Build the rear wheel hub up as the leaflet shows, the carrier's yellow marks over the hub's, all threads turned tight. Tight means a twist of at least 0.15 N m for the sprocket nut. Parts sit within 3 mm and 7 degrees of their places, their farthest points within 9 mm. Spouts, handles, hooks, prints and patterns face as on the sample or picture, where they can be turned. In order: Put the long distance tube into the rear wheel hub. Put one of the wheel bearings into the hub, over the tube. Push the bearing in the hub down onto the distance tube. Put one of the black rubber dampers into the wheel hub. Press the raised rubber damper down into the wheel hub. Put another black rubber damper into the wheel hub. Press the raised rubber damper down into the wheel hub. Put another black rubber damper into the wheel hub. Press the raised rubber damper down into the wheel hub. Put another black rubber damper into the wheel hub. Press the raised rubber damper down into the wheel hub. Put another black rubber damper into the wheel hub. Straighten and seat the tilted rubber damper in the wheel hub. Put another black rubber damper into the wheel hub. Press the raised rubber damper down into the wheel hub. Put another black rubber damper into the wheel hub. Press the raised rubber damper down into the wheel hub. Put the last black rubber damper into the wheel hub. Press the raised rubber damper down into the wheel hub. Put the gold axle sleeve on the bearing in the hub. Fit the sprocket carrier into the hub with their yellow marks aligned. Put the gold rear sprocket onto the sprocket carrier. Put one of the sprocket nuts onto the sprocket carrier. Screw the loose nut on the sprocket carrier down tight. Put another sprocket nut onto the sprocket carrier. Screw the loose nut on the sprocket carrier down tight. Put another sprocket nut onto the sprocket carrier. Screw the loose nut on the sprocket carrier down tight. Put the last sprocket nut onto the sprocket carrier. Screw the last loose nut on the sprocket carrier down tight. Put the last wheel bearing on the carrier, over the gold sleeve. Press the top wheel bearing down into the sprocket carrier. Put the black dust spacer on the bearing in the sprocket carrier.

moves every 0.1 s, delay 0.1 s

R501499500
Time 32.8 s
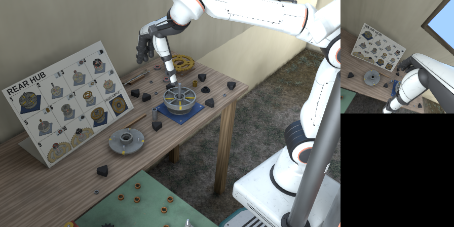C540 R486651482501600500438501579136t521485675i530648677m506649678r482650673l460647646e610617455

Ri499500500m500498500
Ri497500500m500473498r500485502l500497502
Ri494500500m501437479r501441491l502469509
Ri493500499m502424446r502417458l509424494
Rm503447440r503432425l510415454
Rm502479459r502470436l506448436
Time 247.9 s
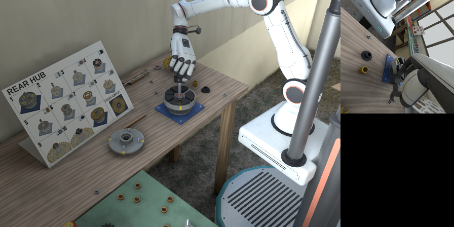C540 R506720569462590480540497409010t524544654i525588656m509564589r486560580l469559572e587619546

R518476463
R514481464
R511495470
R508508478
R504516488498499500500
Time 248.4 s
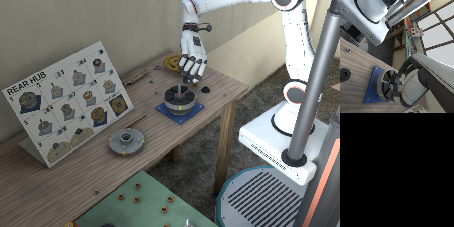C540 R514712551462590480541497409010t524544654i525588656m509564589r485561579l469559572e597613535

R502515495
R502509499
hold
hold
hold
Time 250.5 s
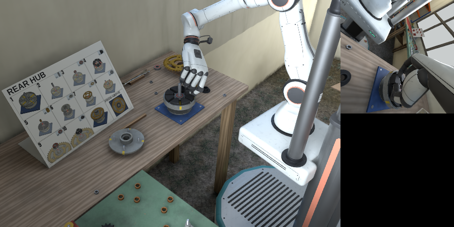C540 R514723549462590478542495409010t523545653i525588657m509564589r485561579l469559572e594614538

Rt501498500
Rt501498500i500502499
Rt501498501
Rt501498501
Rt502497501
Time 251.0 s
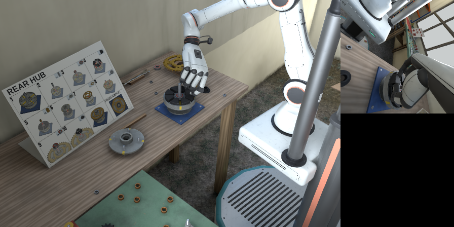C540 R514723549462590478542495409012t523544653i525591656m509564589r485561579l469559572e594614538

hold
R501501500t502497502r501500500l499500500
Rt502497502
Rt502496503
hold
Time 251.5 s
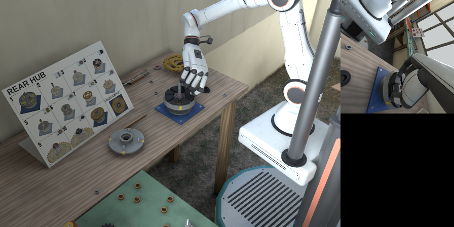C540 R514723549462590478542495409013t523543653i525591656m509564589r486561579l468559572e594614538

Rr499500500l501500500
R500501501
R500499501502496497500t502496502
R499496501504491494500
R498495500505488493500
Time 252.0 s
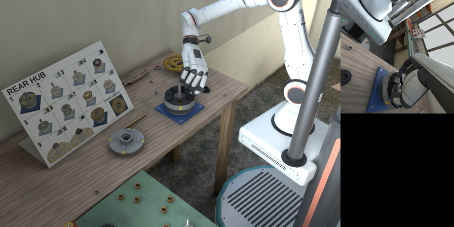C540 R514722549467592479547496412016t525540655i525591656m509564589r486561579l468559572e592615538

R498495499506487493500t500501500i500501500m500500502r500499501l501499501
R499495499507487493500t499502499m500499506r500500504l500500503
R499495499508488493500t499505499i500497500m500498516r500497514l502497512
R499495498508487493500t500506500i501495500r500497513
R499496498508487493500t500504500
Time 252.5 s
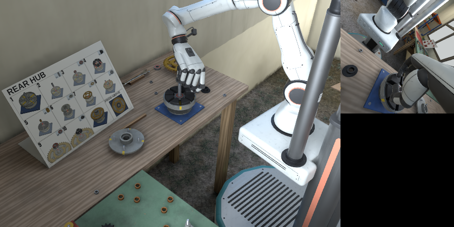C540 R514720549484598486567500426010t524544654i525589656m509561604r486558592l470556582e585618536

R500497499508488494500t500502500i499502500
R502498498509487495500t500502500i499503500
R503498498509487495500t500502500
R504498497509487495500t500503500i500501500
R503499498509488496500t500504500
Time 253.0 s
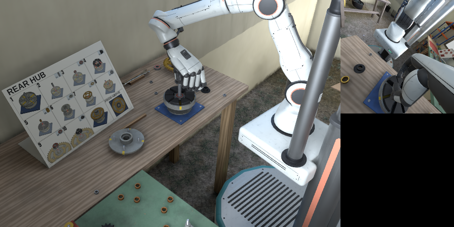C540 R515719548496600499583503445007t524548654i525591656m509562606r486557594l470556584e580619532

R503499498509489497500
R503499499506493498500t500502500
R502499499t500502500
R502502500
R501505500t500502500
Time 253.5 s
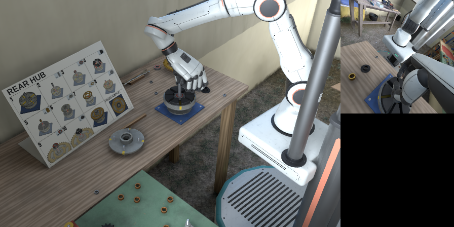C540 R516719548498600508589505455004t524551655i525591656m509562606r486557594l470556584e580619529

R501506500t500502500
R501506500
R502507499t500499499i500498499m500500499
R502509499t501507496i502490496m500500497r500500497l500500498
Rt502515493i503483493m500499495r500500496l501500496
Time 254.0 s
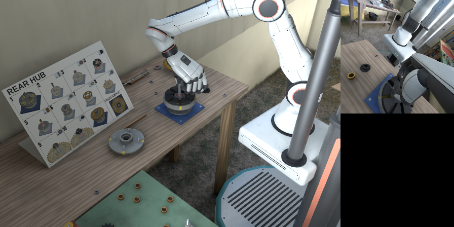C540 R516722548498600508589505454002t524553653i525590655m509562605r486557594l470556584e579619529

Rt503518491i503481491m500500495r500500496
Rt502515494i502487495m500500495r500500496l501501496
Rt502512496i502489496m500500495r500500496l501501496
R502502500t499491506i499505506m499500506r500500505l500499505
R501504501t499491505i499501505
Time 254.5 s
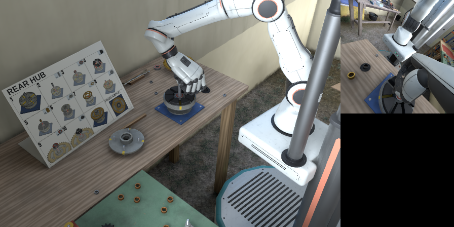C540 R516723548498600508589505454000t525563650i527578652m509561597r486557587l470557578e579619529

R501507501t500499502i500498501m500501505r500501503l500500503
R501510501t501508498i501492497m500500496r500500496l500501497
R500512501t502511496i502490496r500500496l501501496
R500514502498499499500t501510497i501491497m500500495r500500496l501501496
R500516503497499498500t501509497i501492497m500500496r500500496l501501497
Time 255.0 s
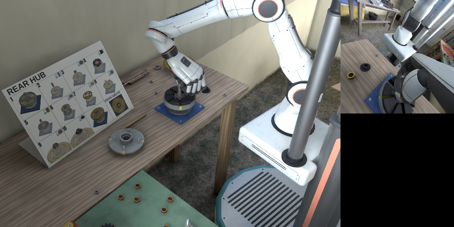C540 R516723548499600507589505454000t525560650i527577653m509561599r486557589l470556580e578619530

R500518503496499498500t501508498m500500496r500501496l500501497
R500518503496500499500i501494499m500500496r500501496l500501497
R500518503t502509498i501492499m500500496r500501496l500501497
R500518502499499499500t502511497i501490498m500500496r499501496l500501497
Rt503512496i502488497m500501496r499501497l500501497
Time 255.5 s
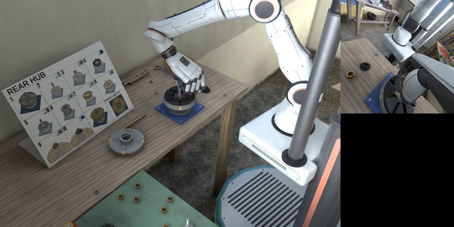C540 R516724549500600503589502454000t525561649i527577651m509562592r486558582l470558575e576621531

Rr499501497
Rm500502498r500502498
R500518501499501499500t502512496
R500518501498503499500r500502499
R500519502499504498500
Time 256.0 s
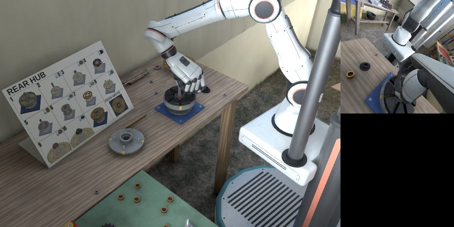C540 R516725549500600503588502452000t525561649i528577651m509564589r486560580l469559573e576621531

R499520502499504498500i501489497
R499520502499504499500
R499519503499503499500
R499519502499502499500
hold
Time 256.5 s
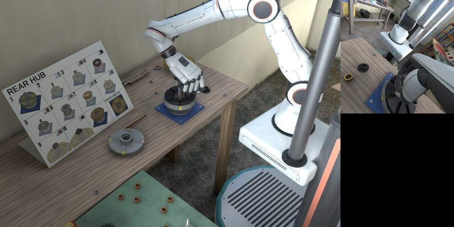C540 R516725549501600503585501447000t524562649i527577650m509564589r486562579l469559572e575621532

Ri502488497
Rt503512495
R499517502
R500508503498501499500t501506499i500493500m500499503r500498503l501499502
R501499504498500499500t501496503i499502504m500499508r500498505l501499505
R506495513500496499500t500483504i497513505m500497510r500496512l501497510
R512494522501490498500t500481504i498516504m500499512r500497508
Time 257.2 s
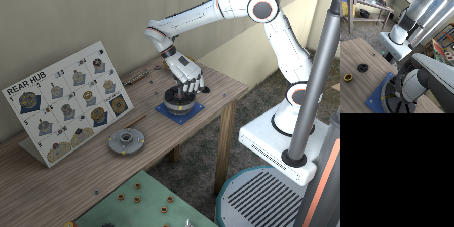C540 R516725549501600502585500447000t524560651i527577653m509563593r486561581l469558575e576621532

R517496528501486497500i498512502r500499506
R519500531502483497500t499494500m500500503r500500503l500500503
R517502533503482498500m500501502r500500503
R513502534503481498500t500499500r500499502
R509502535504481497500
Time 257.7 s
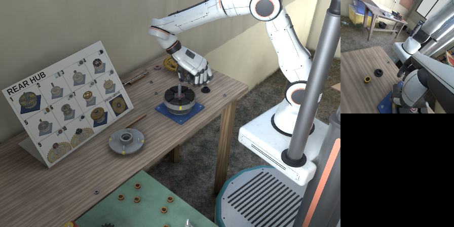C540 R524724566503600506597499475015t524541654i524593657m509562605r486558593l469556584e579620534

R505502536504482498500r500499501l501500500
R503507533504482499500
R503513527504483499500
R502516517504486499500
R501515508503490499500
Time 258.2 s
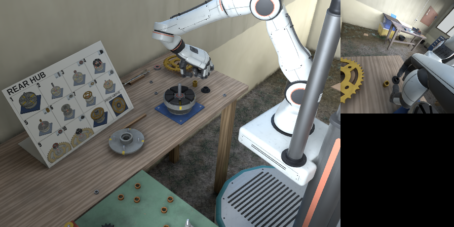C540 R526728583503599512600497507016t524540655i524593657m509562605r486557594l470556585e578620534

R501509502502495500500
R501503501
hold
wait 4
R502500501
hold
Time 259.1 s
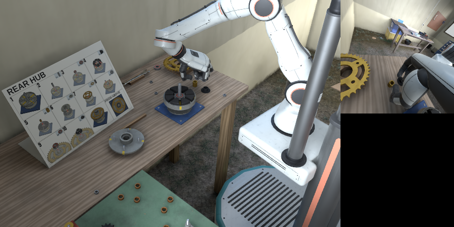C540 R526732584502599514599496513016t524540655i524593657m509562605r486557594l470556585e578620534

hold
hold
R501505503
R500512506500499500500
R500515506
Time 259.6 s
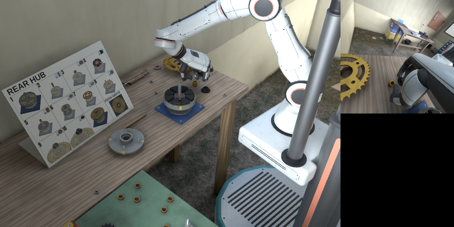C540 R526734585502599514599496514016t524540655i524593657m509562605r486557594l470556585e577621535

R500514504
R501512502
R501509500
hold
R501500500
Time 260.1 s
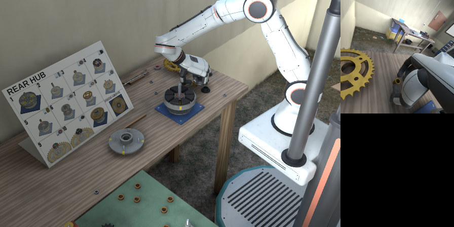C540 R525741587502599514599496514016t524540655i524593657m509562605r486557594l470556585e574623536

hold
Rt500505500i501495500
hold
Ri500495500
Rt500502500i500495500
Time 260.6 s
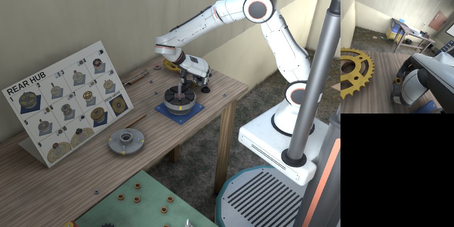C540 R525740587502599514599496514009t524545655i525589657m509562605r486557594l470556585e574623536

Ri500495500
Rt500502500i501494500
Rt500500499i500498499
Rt501503498i501497498m500500497r500500497l500500498
Rt501506496i501495496m500499495r500500496l501500496
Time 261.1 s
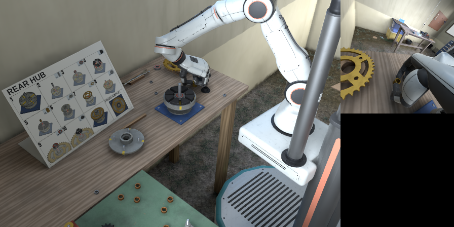C540 R525740587502599514599496514007t524545655i525584657m509562605r486557593l470556584e574623536

Rt501507497i501494497r500500496
Rt500508497i501493497m500500495r500500496l501501496
Rt500507498m500500495r500500496l501501496
Rm500500496r500501496
Rt501507498m500500496r500501496l500501497
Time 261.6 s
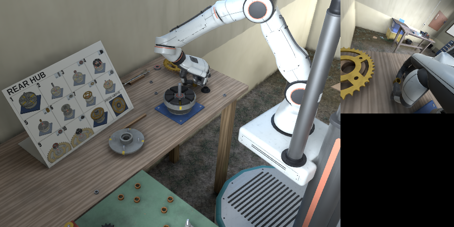C540 R525740587502599514599496514005t524547654i525584656m509562596r486557586l470557578e574623536

Rm500500496r500501496l500501497
R501494499500499500500m500500496r499501496l500501497
R500485499500496500500m500501496r499501497l500501497
R496476495500492500500
R490472490500487500500m500502498r500502498l500501498
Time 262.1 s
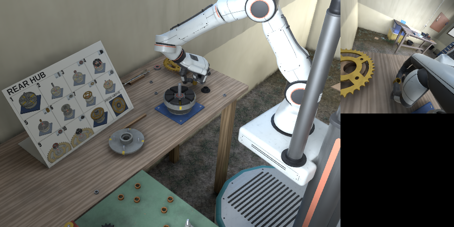C540 R524735586501599514598496521005t524547654i525584656m509563590r486558581l469559573e577621534

R484472485500484500500
R480475482500483500500
R479477480500483500500
R479479479500483500500
R480480477500483500500
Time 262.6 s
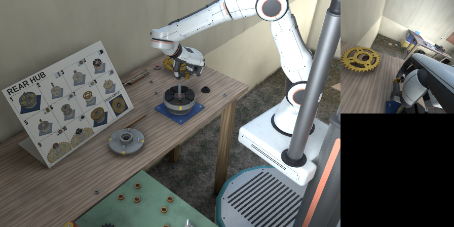C540 R513722576497599513586496550006t524547654i525584656m509564589r486560580l469559572e582617527

R483479474500483500500
R488479472500483501500
R493479471500483501500
R497479469500483500500
R500480468500483500500
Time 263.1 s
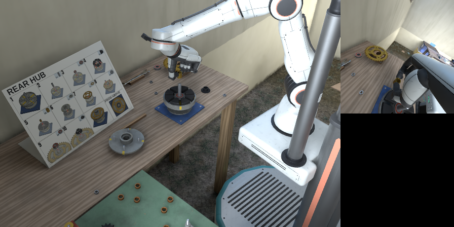C540 R507710561493599512565495575006t524547654i525584656m509564589r486560580l469559572e591613520

R501483469500484500500
R502486472499486500500
R502492477499488500500
R501499483499491500500
R501503490500494500500
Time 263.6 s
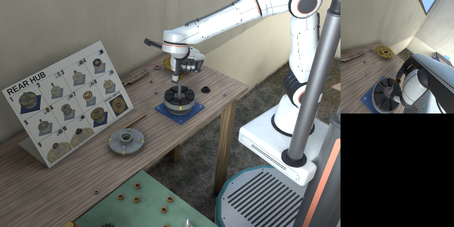C540 R507705546491599510544495589006t524547654i525584656m509564589r486560580l469559572e601610517

hold
R501500500
hold
hold
R501501500
R501503500
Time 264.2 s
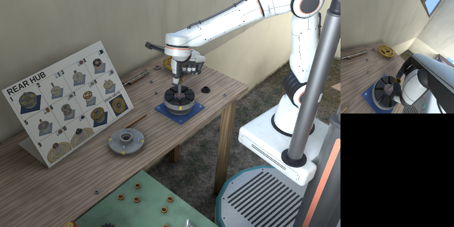C540 R507706545490599510543495590006t524547654i525584656m509564589r486560580l469559572e601610517

R501504500
R501505501
R501505501
R501505500
R501504500
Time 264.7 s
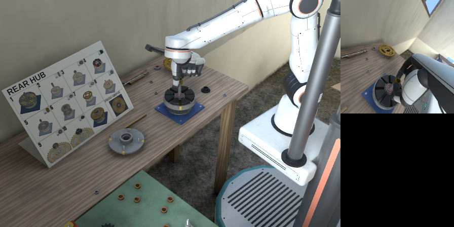C540 R507708546491599510543495590006t524547654i525584656m509564589r486560580l469559572e600610516

hold
hold
R501506500
R501514500
R501520500
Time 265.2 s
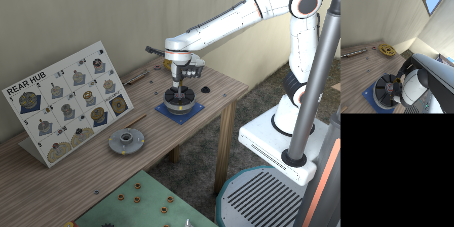C540 R507711545490599510543495590006t524547654i525584656m509564589r486560580l469559572e599611516

R501520501
R501517501
R501512500
R501509500
R501507500t501505498i501495498r500501500
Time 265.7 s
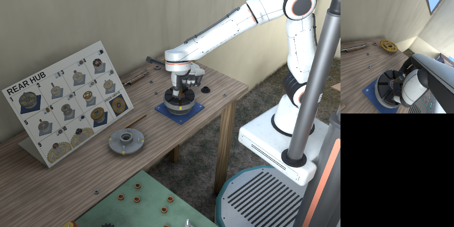C540 R507721545491599510543495590006t524547654i525584656m509564589r486560580l469559572e595612516

Rt500502499i500498499
Rt500499500i500501500r500499500
Rt500499500i500501500r500499500
Rt500498500i500502500
Rt500498500i500502500
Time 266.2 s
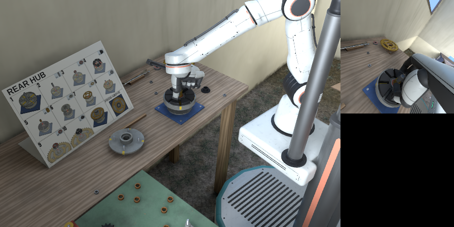C540 R507723545490599510543495590008t524545654i525585657m509564589r486560580l469559572e595612516

Rt500497500i500502500
Rt500499500i499503500m500499503r500499502l500499502
Rm500499508r500499506l500498505
Rt500501500m500499508r500499505l501497508
Rm499500509r500499509l501499505
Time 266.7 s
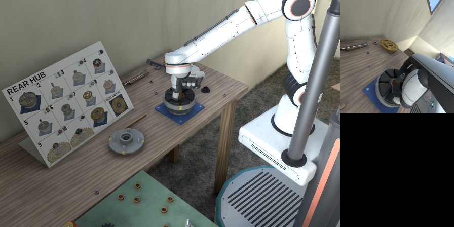C540 R507722545490599510543495590012t524543654i525589657m509563593r486559582l469558574e595612516

Rm499499508l500500504
Rr499499506l500500502
Rm500500503l500500502
Rm500501502r500500502l501500502
R500498501t500497500i500502499l501500502
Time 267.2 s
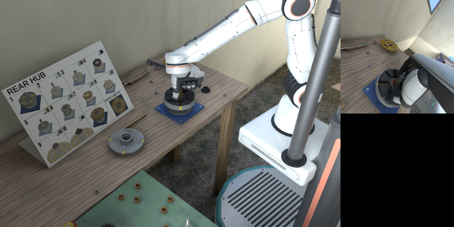C540 R507722545490599510543495590011t524544654i525590657m509562604r486557593l469557582e595612516

R501490501m500500501r500500501
R501480500i500502500l500499502
R501471500
R501467500
R501468500l501500500
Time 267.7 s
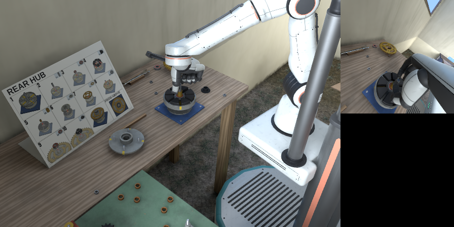C540 R507711545490599510543495590015t524541654i525593657m509562605r486557594l469556584e600610516

R501473501l501500500
R501485501
hold
R500500500
hold
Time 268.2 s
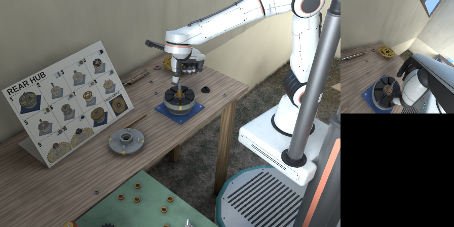C540 R507704545490599510543495590015t524541654i525593657m509562605r486557594l470556584e602610517

hold
Rt500496506i499505506m500500506
Rt500482518i499522519m499503528
Rt500462522i502541521m497532559
Rt501455514i505544511m499576562
Rt498465502i508530500m501572538
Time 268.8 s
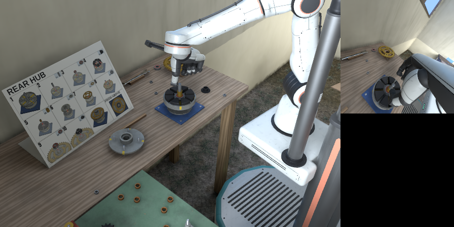C540 R507704545490599510543495590071t524511677i525628679m506579655r486557594l470556584e602610517

Rt497483498i508513498m503551510
Rt497493498m502522500
hold
hold
hold
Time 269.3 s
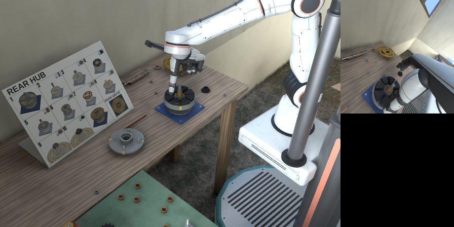C540 R507704545490599510543495590136t521485675i534646678m509649678r486557594l470556584e602610517

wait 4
R498495497499498500500t500506501i500498500m500498500
R493491493499495500500t500512501i500493500m500492500
R486495485499491499500t500515501i500490500m500488500
R479503478499487499500t500513500m500488500
R475507475499485499500t500512500i500492499m500488500
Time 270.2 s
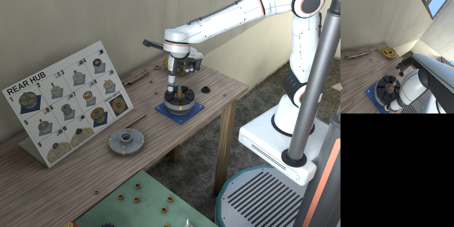C540 R502702540491599508533496594117t522499677i533636679m509639678r486557594l470556584e600611515

R475507474499484499500t500513500i500490500m500488500
R475508474499483499500t500514500i500489500m500488500
R475508474498483499500t500512500i500489500m500488500
R475509474498484499500t500510500i500489500m500488500
R475508474499484500500t500509500i500489500m500488500
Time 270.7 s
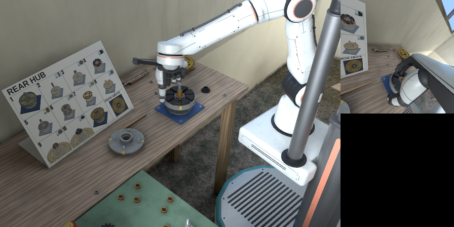C540 R488707526493600503503497600080t522519677i533620678m509620678r486557594l470556584e592613512

R475508474499484499500i500488500m500488500
R475508474499484499500t500499500i500499500m500499500
R475509474499484499500t500505499i500498499m500498499r500501497l500500498
R474509474499483500500t500502500i500497500m500498500r500501500l500500501
R474509474499484500500i500496500m500497500r501500500l501500500
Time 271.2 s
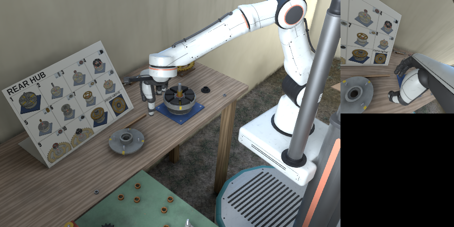C540 R474712511496600501473498596062t522527676i533610678m509609677r486557592l470556583e584616508

R475509474499484499500i500499500r500499502l500500501
R475509474499484499500t500502500i500499500m500499500
R476509476499485499500t500499500
R480509479499487500500t500499500
R483508482500488500500
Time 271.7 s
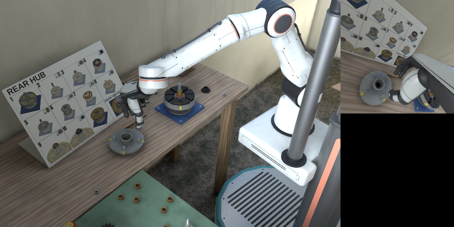C540 R460718497500600500447500585058t522527677i533606678m509607678r486557594l469556585e576622503

R487507486500490500500
R491506490499493501500
R496503496499497501500
R499500500
hold
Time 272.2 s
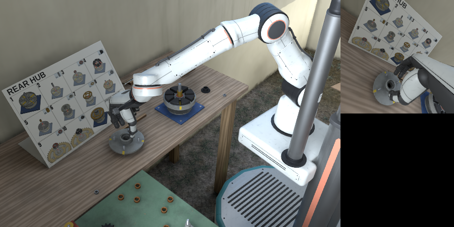C540 R455721491501600500436500577058t522527677i533606678m509606678r486557594l469556585e573624502

hold
hold
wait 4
R501506500
R501513500
R501518501
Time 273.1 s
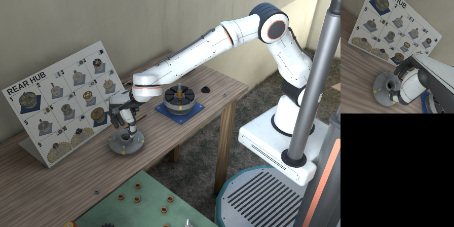C540 R455723492501600500436500577058t522527677i533606678m509606678r486557594l469556585e572624502

R501516501
R501513500
R501510500
R501505500
hold
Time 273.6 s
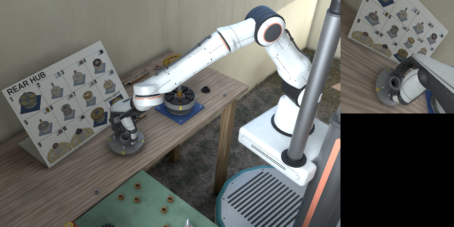C540 R455731492501600500436500577058t522527677i533606678m509606678r486557594l469556585e570626501

hold
Rt500503500i500497500m500498500
Rt500505500i500495500m500495500
Ri500495500
Rt500504500i500495500m500495500
Rt500504500i500495500m500496500
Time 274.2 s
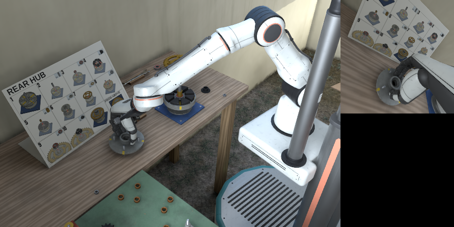C540 R455731492501600500436500577049t522531677i533601678m509602678r486557594l469556585e570626501

Rt500504500i500495500m500496500
Rt500499500i500499500m500496500
Rm500499500
Rt500512498i500494499m500496499r500501498l501500499
Rt501524494i499488497m500491496r500500496l501501496
Rt502532491i498484496m500486495r500500496
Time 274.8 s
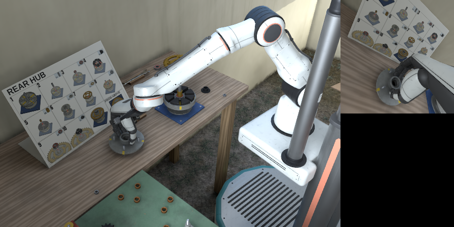C540 R455731492501600500437500577042t522534676i534597678m509597678r486557592l470556583e570626501

Rr500500496l501501496
Rt503531491i498483495m499486495r500500496l501501497
Rr500500496l501501497
Rr500501496l500501497
R500497501i498484496r500501496l500501497
